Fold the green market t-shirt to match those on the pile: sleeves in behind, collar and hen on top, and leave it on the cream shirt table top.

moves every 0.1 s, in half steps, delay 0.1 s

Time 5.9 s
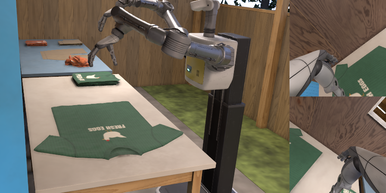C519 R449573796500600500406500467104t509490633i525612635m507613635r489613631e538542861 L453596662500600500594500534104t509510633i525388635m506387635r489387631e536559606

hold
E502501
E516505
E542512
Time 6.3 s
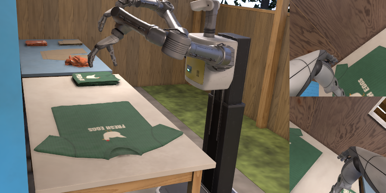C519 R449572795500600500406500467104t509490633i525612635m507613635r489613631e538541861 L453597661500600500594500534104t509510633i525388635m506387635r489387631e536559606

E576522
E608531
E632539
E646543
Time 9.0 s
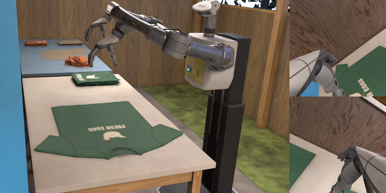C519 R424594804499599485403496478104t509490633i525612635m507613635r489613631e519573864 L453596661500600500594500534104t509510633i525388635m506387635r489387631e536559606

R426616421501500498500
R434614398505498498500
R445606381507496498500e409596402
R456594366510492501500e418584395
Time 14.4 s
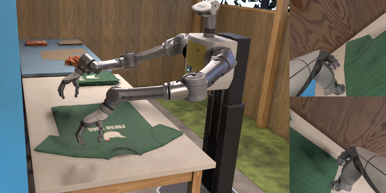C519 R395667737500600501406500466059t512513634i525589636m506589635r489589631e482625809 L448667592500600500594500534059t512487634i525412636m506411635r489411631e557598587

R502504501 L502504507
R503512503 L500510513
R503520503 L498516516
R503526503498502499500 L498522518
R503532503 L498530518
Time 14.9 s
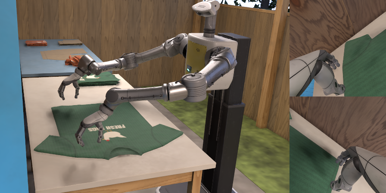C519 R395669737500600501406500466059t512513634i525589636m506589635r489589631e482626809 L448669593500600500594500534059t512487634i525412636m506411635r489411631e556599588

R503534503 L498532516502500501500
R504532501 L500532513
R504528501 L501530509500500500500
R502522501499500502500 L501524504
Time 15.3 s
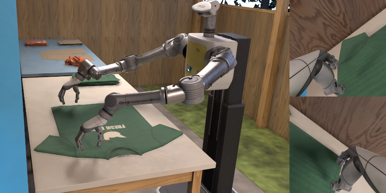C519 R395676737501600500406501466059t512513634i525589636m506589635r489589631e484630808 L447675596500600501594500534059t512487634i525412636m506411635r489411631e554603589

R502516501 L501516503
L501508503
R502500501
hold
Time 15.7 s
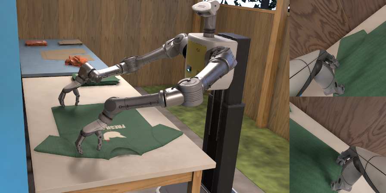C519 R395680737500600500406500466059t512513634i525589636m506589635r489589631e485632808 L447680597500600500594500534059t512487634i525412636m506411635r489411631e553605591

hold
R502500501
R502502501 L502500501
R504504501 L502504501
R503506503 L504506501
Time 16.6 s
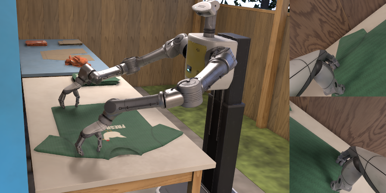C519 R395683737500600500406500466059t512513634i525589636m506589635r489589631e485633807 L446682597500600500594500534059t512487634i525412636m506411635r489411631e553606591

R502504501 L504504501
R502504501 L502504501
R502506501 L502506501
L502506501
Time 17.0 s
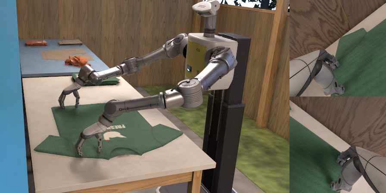C519 R395683737500600499406499466059t512513634i525588636m506588635r489589631e485633807 L447683597500600500594500534059t512487634i525412636m506412635r489411631e553607591

hold
R502506501
Ri500500499 L502506501
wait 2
Lt500499500
Li500499500
Rt500501500i500499501 Lm500499501
hold
R504506501500500500500t501504500i500496500m500497500r500497500 Lt501496500i500503500m500503500r500503500
R504506501499500502500t501505500i500495500m500495500r500495500 L504506501499500502500t501495500i500505500m500505500r500505500
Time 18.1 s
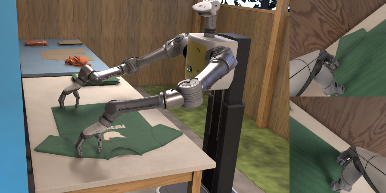C519 R395683737499600500406499466059t512513634i525588635m506588635r489589631e485633807 L446683597499600500594501534059t512487634i525412635m506412635r489411631e553607591

Ri500495500r500495500 L504504501t501495500r500505500
R502506501499500502500i500495500m500495500r500495500 Lt501495500i500505500m500505500r500505500
Rt501505500i500495500m500496500r500495500 L502506501t501495500i500505500m500505500r500505500
Ri500495500m500496500r500495500 Li500505500m500505500r500505500
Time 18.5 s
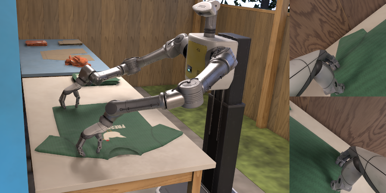C519 R395683738499600499406498466053t513514634i525584635m506584635r489584631e486634807 L447683597498600500594502534052t513484634i525416636m506417635r489416631e553607591

Ri500495500m500496500r500495500 Lt501495500i500505500m500505500r500505500
Rt501505500i500495500m500496500r500495500 Li500505500m500505500r500505500
R502504501t501506500i500495500m500496500r500495500 Lt501495500i500505500m500505500r500505500
Ri500495500m500496500r500495500 Lt501495500i500506500m500505500r500505500
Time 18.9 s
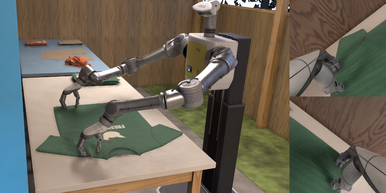C519 R395683737498600499406498466046t513515634i525577635m506578635r489577631e486634807 L446683597498600500594502534042t513482634i525423636m506424635r489424631e553607591

Rt501506500i500495500m500496500r500495500 Lt501495500i500506500m500505500r500505500
R501506503t501506500i500494500m500496500r500495500 Lt501495500i500506500m500505500r500505500
Rt501506500i500494500m500496500r500495500 Lt501495500i500506500m500505500r500505500
Rt501506500i500494500m500496501r500495500 Lt501494500i500506500m500505500r500505500
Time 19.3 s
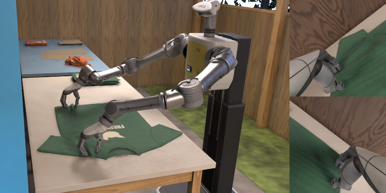C519 R395683737498600499406498466037t513519634i525571636m506572635r489570631e486634807 L446683597498600500594502534033t514479634i525429636m506430635r489430631e553607591

Rt501507500i500493500m500496501r500495500 Lt501494500i500506500m500505500r500505500
R502504501t501507500i500493499m500495500r500495500 Lt501494500i500507499m500505500r500505500
Rt501507500i500493500m500494500r500495500 Lt501494500i500507499m500505500r500505500
Rt501507500i500494500m500495500r500495500 Lt501493500i500506500m500505500r500505500
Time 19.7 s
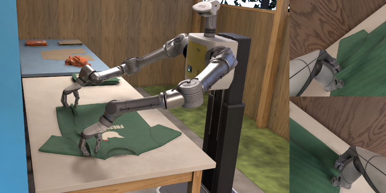C519 R396683737498600499406498466025t514523634i525564636m506567636r489564631e486634807 L446683597498600500594502534022t514474634i525436636m506436635r489437631e553607591

R499506502t501508500i500494500m500495500r500495500 Lt501493500i500505500m500505500r500505500
Rt501508500i500493499m500494500r500495500 L502506501t501493500i500506500m500505500r500505500
Rt501508500i500493499m500495500r500494500 Lt501492500i500506500m500505500r500505500
R502506501t501509500i499494499m500494500r500494500 L502506501t501492500i500506499m500505500r500506500
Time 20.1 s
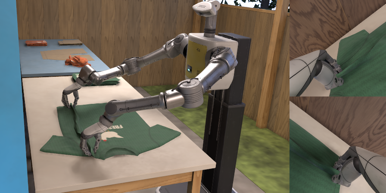C519 R395683738498600499406498466012t515529635i525557636m506560636r489557632e486634807 L447683597498600500594502534010t515469635i525443636m506443635r489443632e553607591

Rt502509499m500494500 Lt501491500m500505500
Rt502510499m500494499 Lt501488497i498505498m500503499
R500504500t502512497i499496498m500498498 Lt503472490i496513494m499508496
Rt503527490i497488494m499494496 L503506499t505459481i494520490m499513493
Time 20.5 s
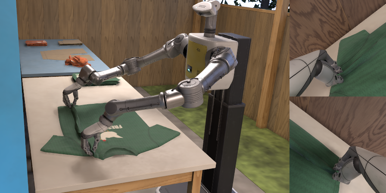C519 R396683738498600499406498466001t516535635i525552635m507553636r489552632e486634807 L447683597498600500594501534002t516465636i525447635m507446636r489449632e553607591

Rt505540481i494481490m499490494 Lt506456478i493522488m499514492
R502504501t506543479i493481490m499489494 Lt506457479i492522489
Rt506542479 Lt506458479i493523488m501512493
R501504503t505541479 Lt506458479
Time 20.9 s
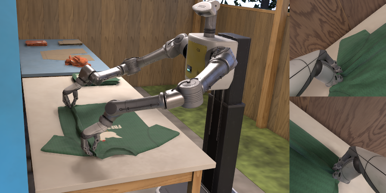C519 R395683737498600499406498466000t516538635i526550634m507552635r489551632e486634807 L446683597498600500594501534000t516462635i525447635m505447635r489449632e553607591

Rt505541479i493479489 Lt506458479m499513493
Rt505540480m500489494 Lt506458479
Rt505541480 Lt506458479
Rt505541480 Lt506458479
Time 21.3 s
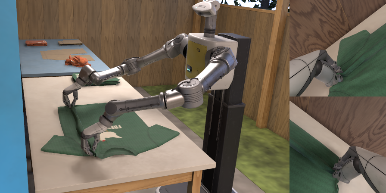C519 R395683737498600499406498466000t517539635i525551635m504552634r489551632e486634807 L446683597498600500594502534000t516462635i525447635m504448635r489449632e553607591

Rt505540480 Lt506458479
Rt505540479 Lt506458479
R502498501t505540479 L502498501t506458479
R502490501t505540480 L504490501t506458479
R499480502t505540480 L504480501t506458479
R501470503t505540480 L504470499t506458479
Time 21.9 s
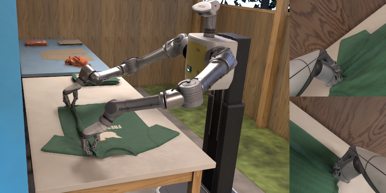C519 R395683737498600499406498466000t517539635i525552635m503551634r489550631e486634808 L446683597499600500594501534000t516462635i525447635m504448635r489449631e554606591

R504462501t505540479 L504464501497500501500t506458479
R502460501t505540479 L502460501t506458479
R499456502500498500500t505540480 L500454500t506458479
R497452501t505540480 L500452500t506458479
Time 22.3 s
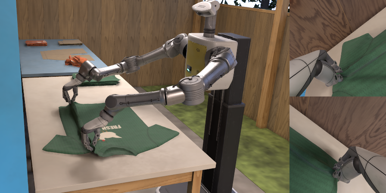C519 R395677738498600499406498466000t517539635i525552635m503551634r489550631e485631809 L447677597498600499594502534000t516462635i525447636m504448635r489449631e555602589

R497448501499500502500t505540480 L500448500499500502500t506458479
R498448499t505540479 L499446497t506458479
R498448499499500502500t505540479 L498446499499500502500t506458479
R494448500t505540480 L496450499499500502500t506458479
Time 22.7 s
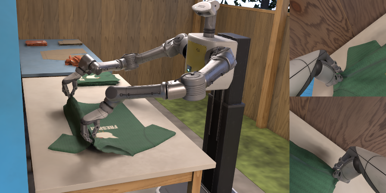C519 R395666738497600499406497466000t517539635i525552635m503551634r489550631e483626810 L446666597497600498594503534000t516462635i525446636m504448635r489449631e555597588

R494454500499500502500t505540480 L495454496499500502500t506458479
R494460498t505540480 L495460496t506459479
R496464499t505540479 L496464499t506459479
R496470501499500502500t505540479 L496470499499500502500t506459479
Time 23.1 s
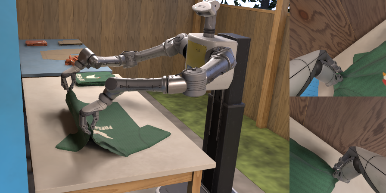C519 R393656737496600498406496466000t517539635i525552635m503551634r489550631e481622810 L445656596496600498594505534000t516462635i525446636m504448635r489449631e555593587

R498476499t505540480 L496474499t506458479
R498478499t505540480 L498478499t506458479
Rt505540480 L500486500t506459479
Rt505540479 Lt506459479
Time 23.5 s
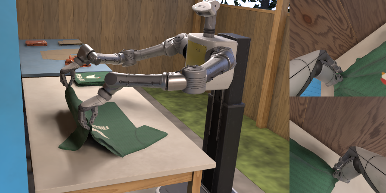C519 R392651737495600498406495466000t517539635i525552635m503551634r489550631e479620809 L443651596495600498594505534000t516462635i525446636m504448635r489449631e555590587

R502498501t505540479 Lt506459479
Rt505540480 Lt506459479
Rt505540480 Lt506459479
Rt505540480 Lt506459479
Rt505540479 Lt506459479
Rt505540479 Lt506459479
Rt505540480 Lt506459479
Rt505540480 Lt506459479
R502490501499500502500t505540480e497494497 L502490501499500502500t506459479
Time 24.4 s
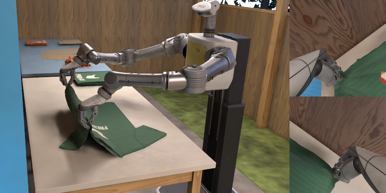C519 R391650737495600498406495466000t517539635i525552635m503551634r489550631e479619809 L443650595495600498594505534000t516462635i525446636m504448635r489449631e555590587

R499480502t505540479e496488499 L500480500t506459479
R497472501499500504500t505540479e493486495 L498472499499500504500t506459479
R496470501499500504500t505540480 L496470499499500504500t506459479
R496468501498500506500t505540480 L496468499499500504500t506459479
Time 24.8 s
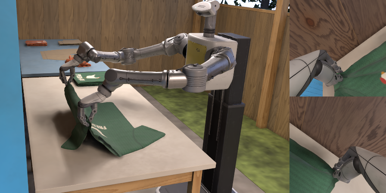C519 R391646736493600497406493466000t517539635i525552635m503551634r489550631e479618810 L443646595493600497594507534000t516462635i525446636m504448635r489449631e555589587

R496468501t505540480 L497466497498500506500t506459479
R496466501499500504500t505540480 L496464499498500506500t506459479
R494462498498500506500t505540480 L494462498498500506500t506459479
R494458498497500508500t505540480 L494460498498500506500t506459479
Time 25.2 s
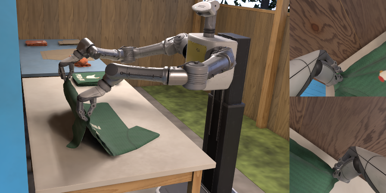C519 R389640736490599496407490466000t517539635i525552635m503551634r489550631e478615810 L441640594490599496593511534000t516462635i525446636m504448635r489449631e556586587

R494454500497500508500t505540480 L492454497498500506500t506459479
R492450499497500508500t505540480 L492450497497500508500t506459479
R490448499497500508500t505540480 L491448495497500508500t506459479
R491444497497500508500t505540480 L491444495497500508500t506459479
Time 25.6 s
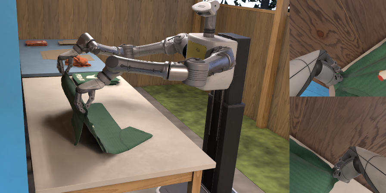C519 R387630736485599494407484466000t517539635i525552635m503551634r489550631e477612809 L439630594485599494593516534000t516462635i525446636m504448635r489449631e556583587

R489440496497500508500t505540480 L489440494497500509500t506459479
R488438498497500509500t505540480 L489438494497500509500t506459479
R486434497497500509500t505540480 L487436495497500509500t506459479
R486434497497500509500t505540480 L487432495497500509500t506459479
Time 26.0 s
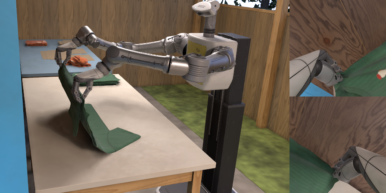C519 R384618734479597492409478466000t517539635i525552635m503551634r489550631e475607808 L436618592479597492591522534000t516462635i525446636m504448635r489449631e556578587

R485432495496500511500t505540480 L485430495497500509500t506459479
R485430495496500511500t505540480e489466483 L483428494496500511500t506459479
R484428497496500511500t505540480 L483430494496500511500t506459479
R484428497496500511500t505540480 L485430495496500511500t506459479
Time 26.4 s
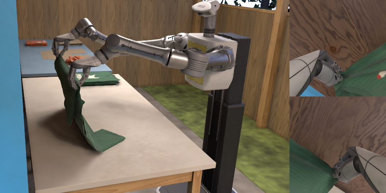C519 R379603733472595490410470467000t517540635i525552635m503551634r489550631e473601805 L431603590472595490590530533000t516461635i525446636m504448635r489449631e554573588

R483430494496500511500t505540480 L483428494493500513500t506459479
R481430493495502513500t505540480 L481428493493500513500t506459479
R481430493495502513500t505540480 L483432494496500511500t506459479
R483434494496500511500t505540480 L483434494496500511500t506459479
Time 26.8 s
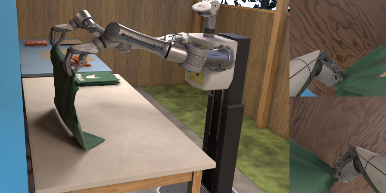C519 R375588731464592487413462469000t517540635i525552635m503551634r489550631e471594802 L427588589464592487587538532000t517461635i525446636m504448635r489449631e552568590

R483436494496500511500t505540480 L483436494496500511500t506459479
R483438494496500511500t505540480 L483438494496500511500t506459479
R483440494497500509500t505540479 L483440494496500511500t506459479
R485444495497500509500t505540479 L485444495497500509500t506459479
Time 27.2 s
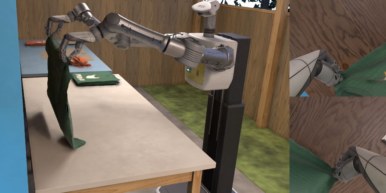C519 R370575730457589484416455470000t517540635i525552635m503551634r489550631e470588797 L422575587457589485584545531000t517461635i525446636m504448635r489449631e550564593

R487448495497500509500t505540479 L487448495497500509500t506459479
R486452497497500509500t505540480 L487450495497500509500t506459479
R489454496497500509500t505540480 L489454496495500507500t506459479
R489458496497500508500t505540479 L490458499497500508500t506459479
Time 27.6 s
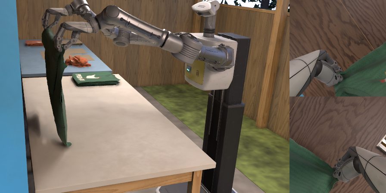C519 R366565728453586483419450470000t517540635i525552635m503551634r489550631e469582792 L418565585452586483581551530000t517461635i525446636m504448635r489449631e547561596

R490462499497500508500t505540479 L490462499497500508500t506459479
R491464497t505540479 L491464497497500508500t506459479
R492468497498500506500t505540479 L492466497498500506500t506459479
R492470497498500506500t505540479 L492470497498498506500t506459479
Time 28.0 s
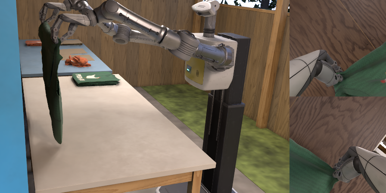C519 R363556727449584481421445471000t517540635i525552635m503551634r489550631e469578788 L415557585448583482578555528000t517461635i525446636m504448635r489449631e544558599

R494472500498502506500t505540479 L494472498498498506500t506459479
R494472498498502506500t505540479e500476481 L494474498496500505500t506459479
R496474499498500506500t505540479e500478483 L496476499t506459479
R497482501t505540479 L498482499499500504500t506459479
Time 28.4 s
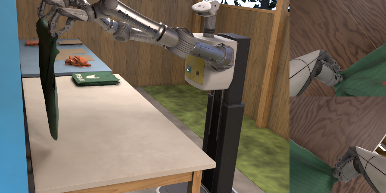C519 R361551726446582480423442473000t517540635i525552635m503551634r489550631e469573785 L413551583446582480577558528000t517461635i525446636m504448635r489449631e541556602

Rt505540479 Lt506459479
Rt505540479 Lt506459479
Rt505540479 Lt506459479
Rt505540479 Lt506459479
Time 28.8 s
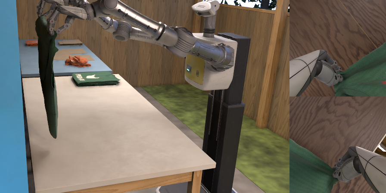C519 R360549726445581480424441472000t517540635i525552635m503551634r489550631e469572785 L412550583445581480576559528000t517461635i525446636m504448635r489449631e541555603

Rt505540479 Lt506459479
Rt505540479 Lt506459479
R505498504t505540479 L508496503t506459479
Rt505540479 Lt506459479
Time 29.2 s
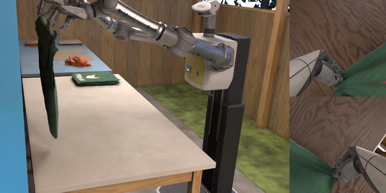C519 R360549726445581480424441473000t517540635i525552635m503551634r489550631e469572785 L412550583445581480576559528000t517461635i525446636m504448635r489449631e541555603

Rt505540479 Lt506459479
Rt505540479 Lt506459479
Rt505539479 Lt506459479
Rt505539479 Lt506459479
Rt505539480 Lt506459479
Rt505539480 Lt506459479
Rt505539480 Lt506459479
Rt505539480 Lt506459479
R506500502t505539480 L506500502t506459479
